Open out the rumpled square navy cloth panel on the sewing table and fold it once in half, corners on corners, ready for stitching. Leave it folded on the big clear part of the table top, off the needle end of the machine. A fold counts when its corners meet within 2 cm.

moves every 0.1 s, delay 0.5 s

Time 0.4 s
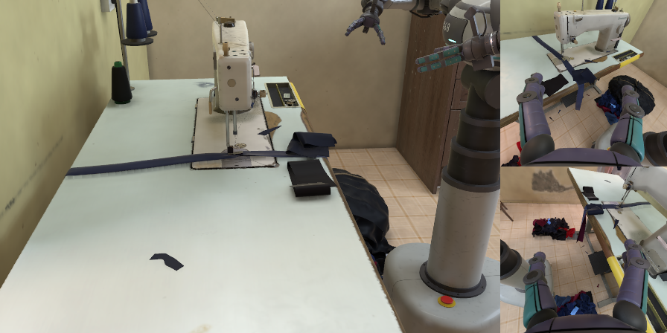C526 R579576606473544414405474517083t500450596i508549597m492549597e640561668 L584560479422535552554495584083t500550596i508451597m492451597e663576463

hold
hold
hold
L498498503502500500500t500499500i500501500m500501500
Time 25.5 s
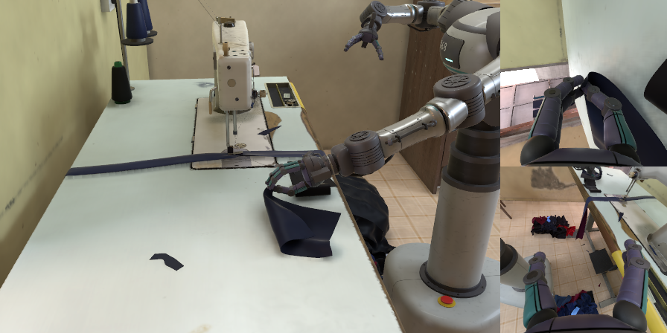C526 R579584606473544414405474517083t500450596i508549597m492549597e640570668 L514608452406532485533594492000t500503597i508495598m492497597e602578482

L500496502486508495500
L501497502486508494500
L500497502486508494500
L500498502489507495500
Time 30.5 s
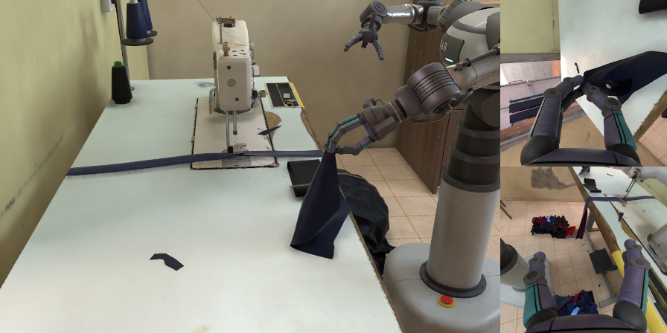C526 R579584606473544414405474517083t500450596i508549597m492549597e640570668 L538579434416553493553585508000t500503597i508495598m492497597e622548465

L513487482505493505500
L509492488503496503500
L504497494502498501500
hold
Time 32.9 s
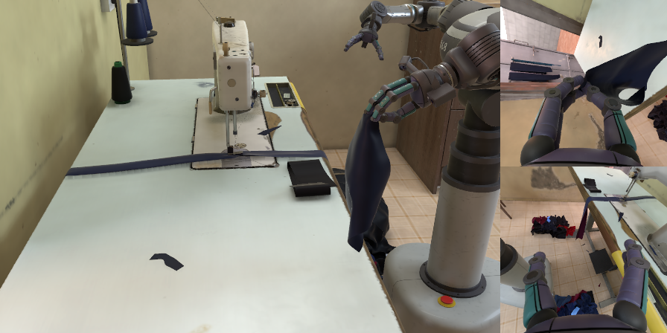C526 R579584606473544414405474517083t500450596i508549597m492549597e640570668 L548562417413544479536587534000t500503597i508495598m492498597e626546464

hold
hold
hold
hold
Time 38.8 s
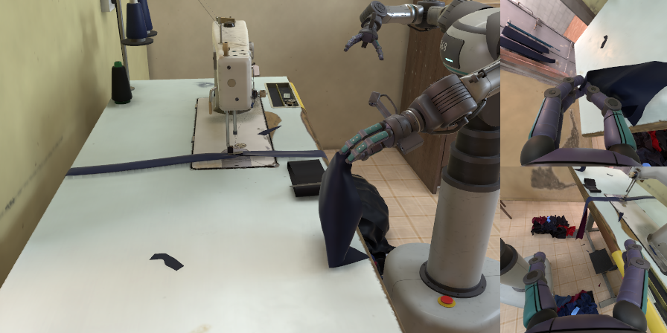C526 R579584606473544414405474517083t500450596i508549597m492549597e640570668 L540579417413534464507580559000t500503597i508495598m492498597e622555464

hold
hold
hold
L497500503498500499500
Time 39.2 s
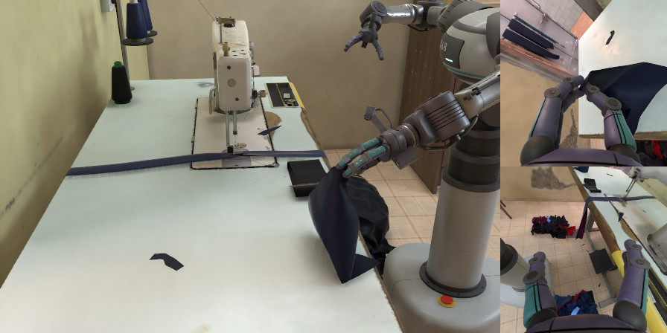C526 R579584606473544414405474517083t500450596i508549597m492549597e640570668 L539582415414531460502580559000t500503597i508495598m492498597e620558464

L493500508496501497500
L489499515494502495500
L485499520491502492500
L482501522489503490500
L482502524489503490500
L483505524489504490500
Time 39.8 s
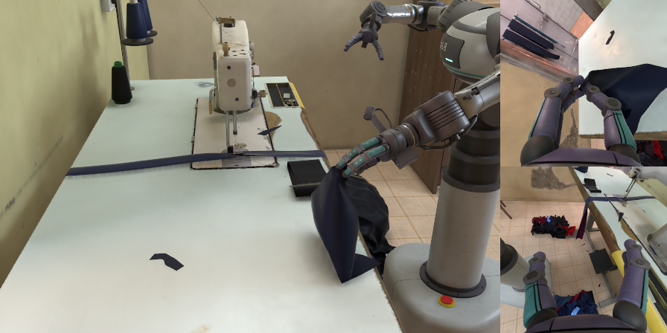C526 R579584606473544414405474517083t500450596i508549597m492549597e640570668 L538582416414532460503582558000t500503597i508495598m492498597e619557465

L484508524488504489500
L486513524489504489500
L489516523491503490500
L493521520495502491500
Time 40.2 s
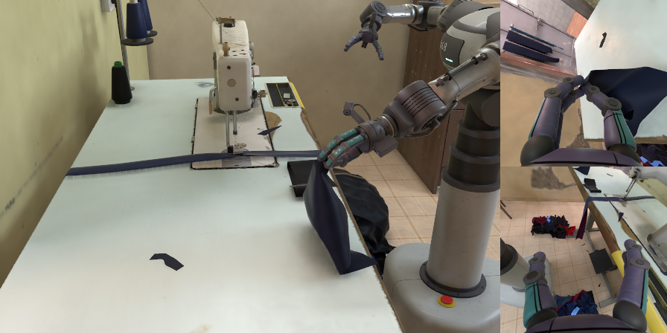C526 R579584606473544414405474517083t500450596i508549597m492549597e640570668 L531583424417537459516587546000t500503597i508495598m492498597e611551471

L495524517497500492500
L498524514499499493500
L501523512500499495500
L503522508501498496500
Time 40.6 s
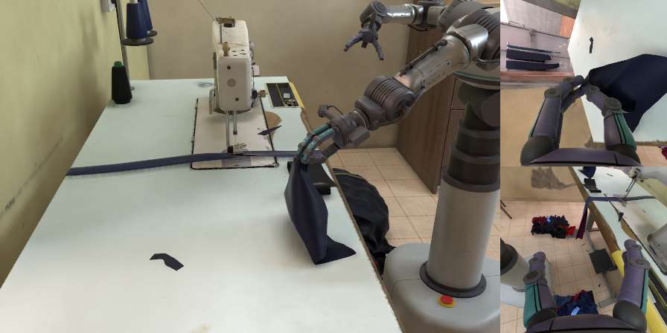C526 R579584606473544414405474517083t500450596i508549597m492549597e640570668 L524587435421543457533590530000t500503597i508495598m492498597e603549481

L504519505501498497500
L503513504501499498500
L502509503501499498500
L501504501
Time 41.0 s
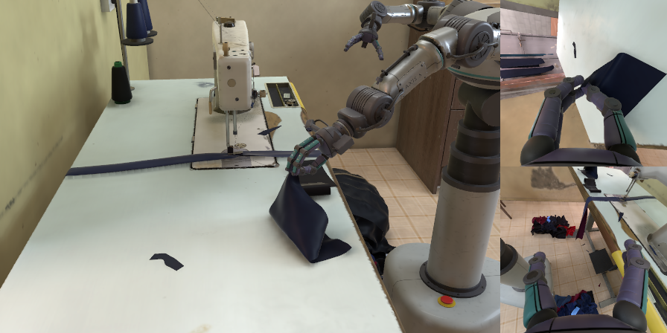C526 R579584606473544414405474517083t500450596i508549597m492549597e640570668 L523597442426550455543586527000t500503597i508495598m492497597e597552487

hold
hold
hold
L501501500
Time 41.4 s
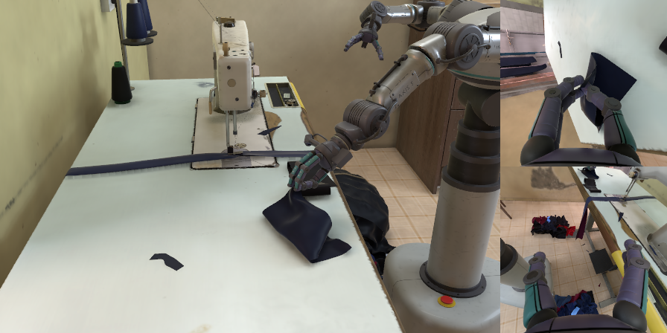C526 R579584606473544414405474517083t500450596i508549597m492549597e640570668 L524605444429554455546584529000t500503597i508495598m492497597e596555489

L501503500
L501505500501501500500
L502508501
L503509501500501500500
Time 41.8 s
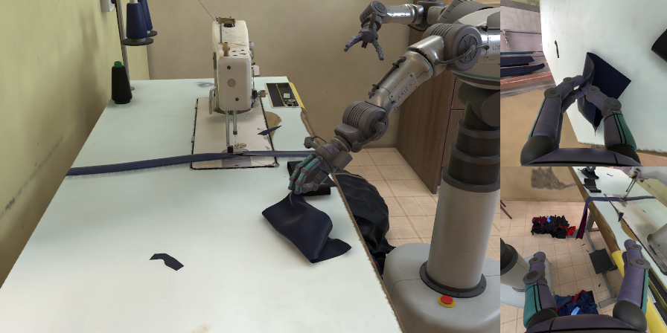C526 R579584606473544414405474517083t500450596i508549597m492549597e640570668 L524605444430555454546584529000t500503597i508495598m492497597e596555489

L503510501500502499500
L503510501
L502509500
L502506501500501500500
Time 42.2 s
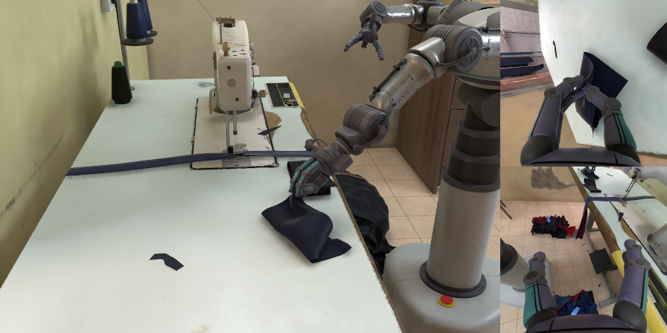C526 R579584606473544414405474517083t500450596i508549597m492549597e640570668 L525608444429555455546583530000t500503597i508495598m492497597e596556488

L501503500
L501501500
L500501500
L500500500
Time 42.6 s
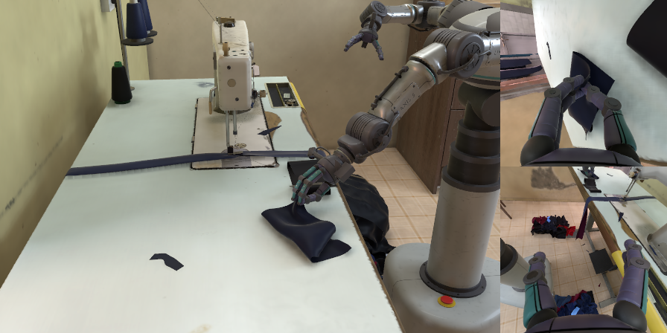C526 R579584606473544414405474517083t500450596i508549597m492549597e640570668 L526612445429556457548583529000t500503597i508495598m492497597e596558487

hold
hold
Lt500498498i500503498m500500499
Lt500507499i500496499m500493500
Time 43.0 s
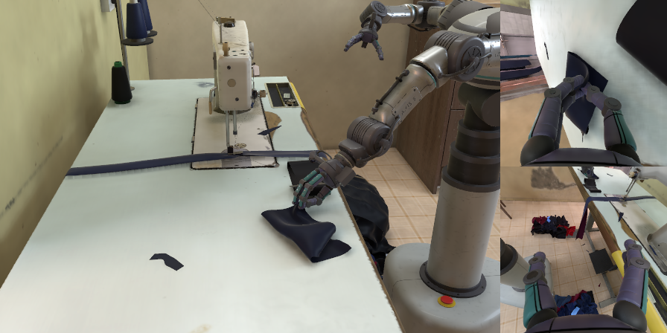C526 R579584606473544414405474517083t500450596i508549597m492549597e640570668 L526613445429556457548583528000t500503597i508495598m492497597e597559487

Lt500512499i500491499m500488500
Lt500513499i500490499m500488500
Lt500509500
Lt500504500m500496500
hold
Lt500501500
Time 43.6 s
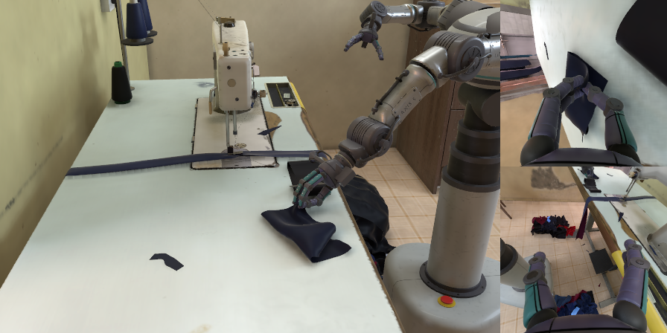C526 R579584606473544414405474517083t500450596i508549597m492549597e640570668 L526613445429556457548583528003t500507596i508493597m492493597e597559487

L503500501
L506499503t500502500i500499500m500499500
L509498505501500500500t500504500m500498500
L513497507502498501500t500502500i500499500
L515495505504495502500t500503500i500497500m500497500
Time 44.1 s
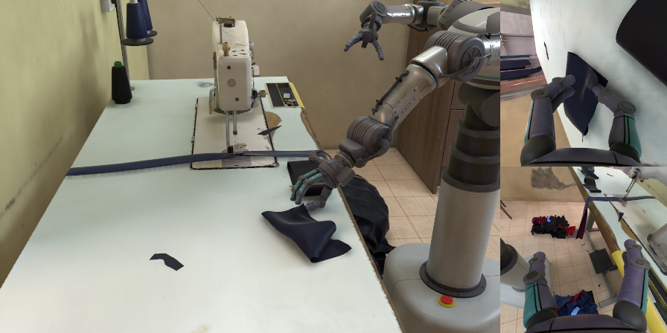C526 R579584606473544414405474517083t500450596i508549597m492549597e640570668 L526613445429556457548583528019t500515596i508485597m492485597e597559487

L514493503506493504500t500501500i500498500m500498500
L510493502506493504500t500502500i500497500m500497500
L507495501505495502500m500498500
hold
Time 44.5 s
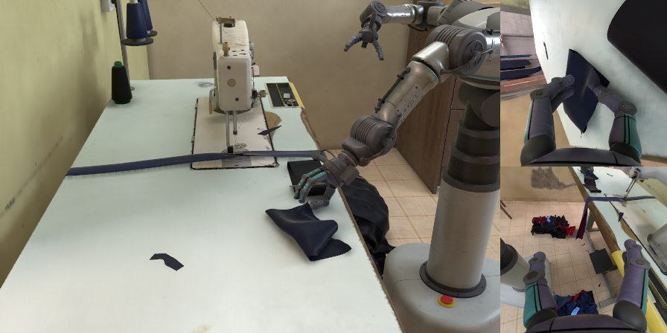C526 R579584606473544414405474517083t500450596i508549597m492549597e640570668 L529612446429556458548583529022t500517596i508484597m492484597e598553487

L501500500501499500500t500501500
hold
hold
L501500499501499502500
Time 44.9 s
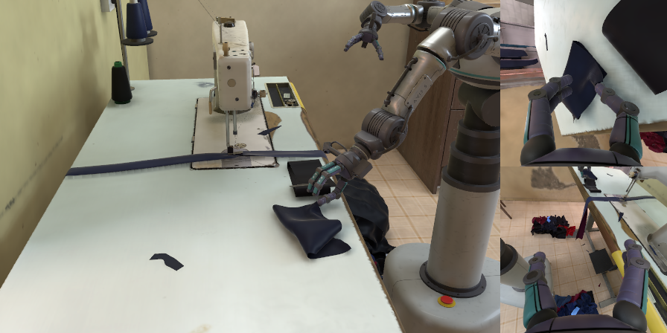C526 R579584606473544414405474517083t500450596i508549597m492549597e640570668 L534610448430556455540582540026t500519596i508482597m492481597e599547487

L503500498503497504500i500501500m500501500
L505499496506495506500t500499500
L507499494508493508500t500498500i500502500m500502500
L509500493510492510500t500497499i500503499m500503499
